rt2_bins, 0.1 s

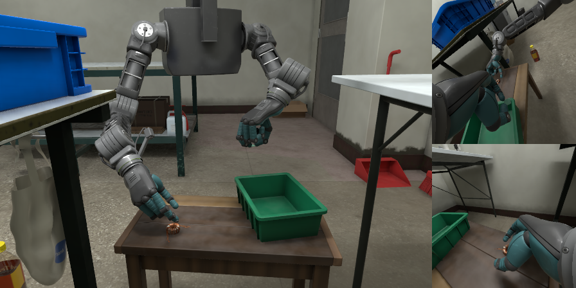R 689 -282 463, 12 63 -77, 98 -19 0, 29, tips 15 16 124, 15 77 125, 6 44 74, -10 40 66. L 611 -41 565, 1 -4 -100, -15 99 -4, 2, tips 17 -34 106, 18 -58 108, 6 -44 67, -10 -41 60. Base. Camera 1310 -381 814, -91 30 -29, 32 95 -2

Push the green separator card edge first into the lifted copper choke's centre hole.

0 132 126 123 128 126 126 178 128 128 128 128 128 128 128 128 128 128 128 128 128 128 128 128 128 128 254 128 128 128 128 128 128 128 128 128 128 128 128 128 128 128
